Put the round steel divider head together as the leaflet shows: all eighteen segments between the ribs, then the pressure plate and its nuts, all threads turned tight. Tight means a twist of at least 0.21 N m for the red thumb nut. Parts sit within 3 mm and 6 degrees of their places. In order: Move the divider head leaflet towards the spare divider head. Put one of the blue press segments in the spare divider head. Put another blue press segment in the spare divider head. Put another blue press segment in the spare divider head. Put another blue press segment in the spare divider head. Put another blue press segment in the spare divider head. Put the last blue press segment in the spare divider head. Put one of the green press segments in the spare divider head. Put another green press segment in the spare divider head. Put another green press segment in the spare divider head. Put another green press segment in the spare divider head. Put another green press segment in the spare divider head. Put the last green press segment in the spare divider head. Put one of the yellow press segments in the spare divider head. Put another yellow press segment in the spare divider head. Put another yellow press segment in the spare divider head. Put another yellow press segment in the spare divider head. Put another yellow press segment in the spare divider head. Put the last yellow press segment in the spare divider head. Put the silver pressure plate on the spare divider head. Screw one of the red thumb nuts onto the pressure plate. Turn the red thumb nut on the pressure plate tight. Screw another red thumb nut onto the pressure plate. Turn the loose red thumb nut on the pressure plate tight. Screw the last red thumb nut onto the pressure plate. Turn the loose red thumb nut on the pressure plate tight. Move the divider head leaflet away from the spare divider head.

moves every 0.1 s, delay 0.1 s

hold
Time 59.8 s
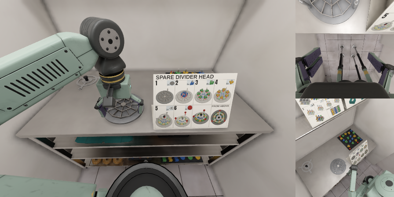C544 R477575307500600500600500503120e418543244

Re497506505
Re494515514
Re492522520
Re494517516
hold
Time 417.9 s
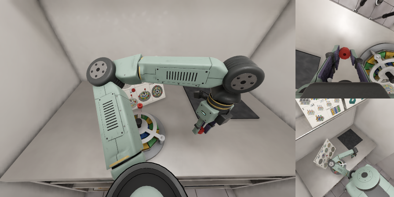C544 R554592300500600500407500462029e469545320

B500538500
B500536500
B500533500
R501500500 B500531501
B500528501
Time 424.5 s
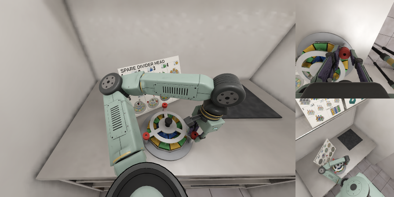C544 R552604299500600500520500402029e468562326

hold
hold
hold
hold
R500500500500478500500
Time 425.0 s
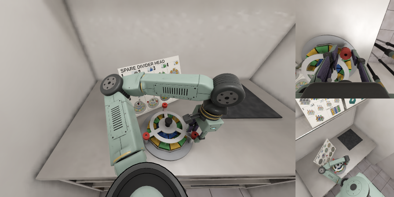C544 R552604300500600500513501401038e469563327

R500500500500456500500
R499499500500445500500
R500500500500446499500e490471487
R500500500500446499500
R500500500500446500500e496485493
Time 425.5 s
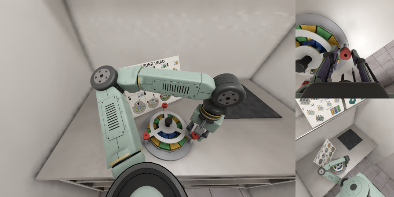C544 R552604300500600501586500448038e465550321

R500500500499445500500e498493496
R500500500499445499500e499500499
R500499500500446499500e499502500
R500500500500447500500e499499499
R500500500500446500500e501500500
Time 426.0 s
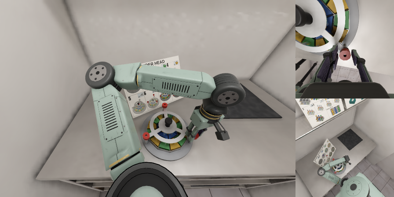C544 R552604300500600500593500536038e464548320

R500500500500446500500e500498499
R500500500500447500500e500500500
R500500500500446500500e501504502
R500500500500446500500e500502501
R500500500500445500500e500500500
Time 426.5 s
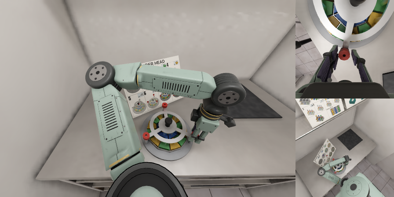C544 R552604300500600500521500598038e464548320

R500500500500447500500e500500500
R500500500500446500500e499497499
R500500500500445500500e500500500
R500500500500446500500e500498499
R500500500500447500500e500500500
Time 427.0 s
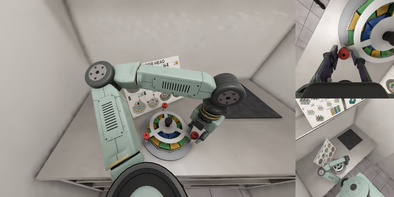C544 R552604300500600500430500572038e464548320

R500500500500445500500e501504502
R500500500500446500500e500502501
R500500500500445500500e500500500
R500500500500445500500e500500500
R500500500500449500500e500498499
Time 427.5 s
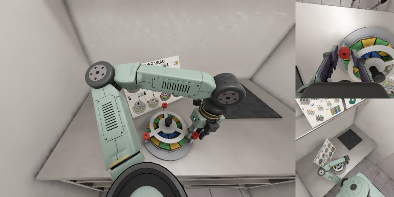C544 R552604300500600500402500480038e464548320

R500500500500460500500
R500500500500473500500
R500500500500487500500
R500500500500496500500
hold
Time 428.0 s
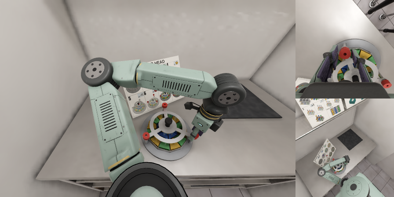C544 R552604300500600500425500434038e464544318

R500500500500500500486
hold
hold
hold
hold
hold
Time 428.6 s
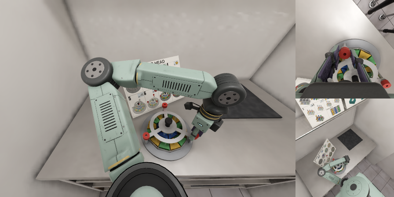C544 R552604300500600500425500433031e464544318

hold
R500500500500500500490
hold
hold
hold
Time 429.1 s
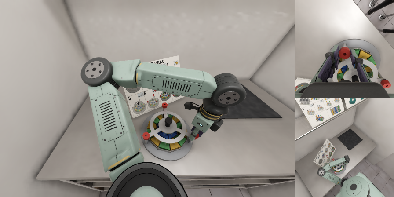C544 R552604300500600500425500433030e464544318

hold
R501500501500522500500e502516509
R501500500500544500500
R500500500500553500500
R500500500500554500500e506531514
R500500500500554500500e504521509
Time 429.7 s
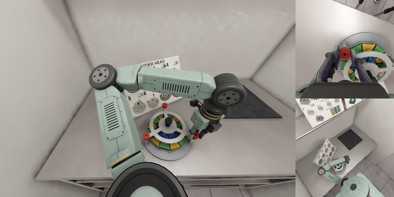C544 R552604300500600500402500478030e465552322

R499500500500555500500e502511504
R499500500500555500500e498499499
R498500500500554500500e498500499
R498500500500554500500e498499499
R498500500500555501500e500504502
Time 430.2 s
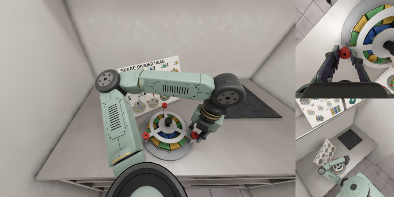C544 R553604300501600500428500569030e467558325

R497500501500554501500e500501500
R497500501500554501500e499499499
R497500501500553501500e500501500
R497499502500555501500e499498499
R498499502501555501500e499497499
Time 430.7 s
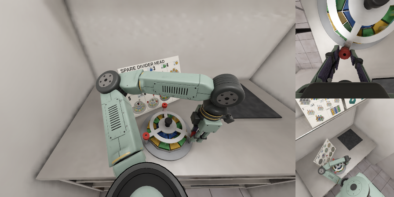C544 R553604300501600500518500598030e467559325

R498499502501554501500e499497499
R498499502501554501500e499497499
R498499503501555501500e500499500
R498499503501554501500e500501501
R498499503502554500500e500503501
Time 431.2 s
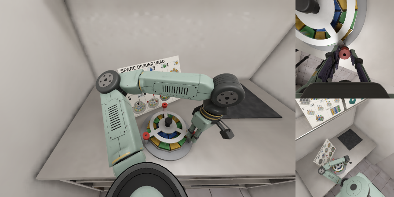C544 R553604299501600499592500538029e467559325

R498499503502554500500e498496498
R498499503501554500500e499496498
R499499503501554500500e498497499
R499499503501553500500e498497499
R499499503501554500500e499500500
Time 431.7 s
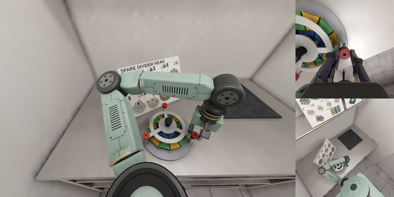C544 R552604299500600499583500444029e467559325

R499499503501552500500
R500499503501540499500
R500499503501525499510
R500499503501512500508
R500499503501504500500
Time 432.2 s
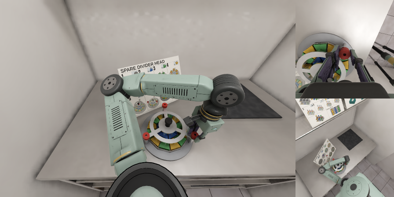C544 R552604299500600499519500402029e469564327

hold
hold
hold
R500500500500478500500
R500500500500456500500e491475491
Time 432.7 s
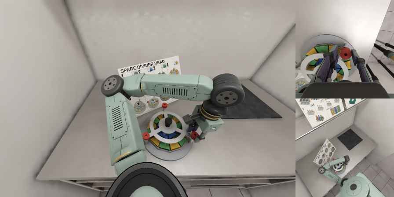C544 R552604300500600500518500402038e469565327

R500500500500446500500
R500500500500446499500
R500500500500446499500
R499500500500445500500e494481490
R500499500499446500500e497487493
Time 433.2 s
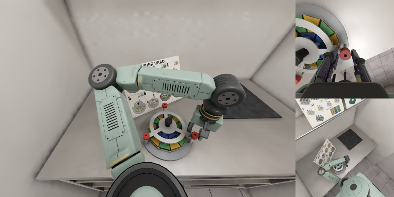C544 R552604300500600501592500460038e465551322

R500499500499447499500e498500499
R500500500500446499500e499501500
R500501500500447500500e500500500
R500500500500446500500e501500500
R500500500500446500500e501502501
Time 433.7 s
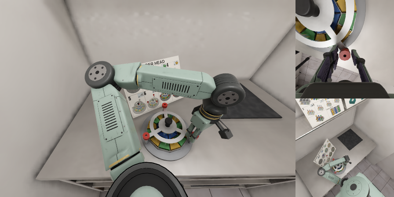C544 R552604300500600500584500554038e464548320

R500500500500446500500e501502501
R500500500500447500500e501502501
R500499500500446500500e500498499
R500500500500446500500e500500500
R500500500500445500500e499498499
